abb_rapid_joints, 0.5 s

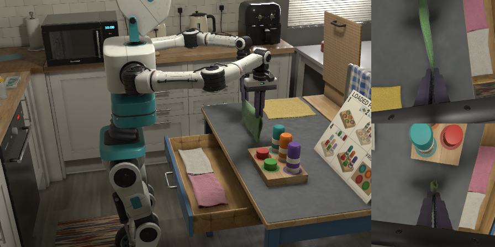R joints 96 29 -92 70 -85 93 -50, 568 -194 1012, 0 0 -100, -100 -2 0, 5. L joints 94 9 -89 59 99 -85 -38, 563 1 1012, 0 -18 -98, -100 -2 0, 5. Torso joints 400. Base. Camera 3 -1851 1776, 13 90 -42, 99 -16 -3
T_ROB_R: MoveAbsJ [96.3,29.4,-92.1,70.3,-85.1,92.7,-50.3], vmax, fine, tool0;
T_ROB_R: g_MoveTo 5.3;
T_ROB_L: MoveAbsJ [94.1,8.5,-89.0,59.5,99.1,-85.4,-37.8], vmax, fine, tool0;
T_ROB_L: g_MoveTo 5.3;
Set_torso [400.1];
Set_base [0.0,0.0,0.0];

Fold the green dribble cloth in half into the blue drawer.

T_ROB_R: MoveAbsJ [98.3,39.7,-93.2,91.4,-83.5,91.9,-39.5], vmax, fine, tool0;
T_ROB_R: g_MoveTo 6.2;
T_ROB_L: MoveAbsJ [96.0,15.6,-90.8,81.0,99.8,-82.3,-23.6], vmax, fine, tool0;
T_ROB_L: g_MoveTo 6.2;
Set_torso [398.4];
